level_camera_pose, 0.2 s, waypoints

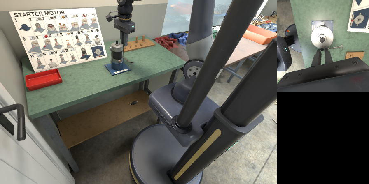R -49 348 760, 0 100 0, -75 0 66, 14. Base. Camera 1353, 6 69 72, 100 -9 0
R488587440500600500425500566014 B500500500

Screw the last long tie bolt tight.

R488587440500600500420500560006
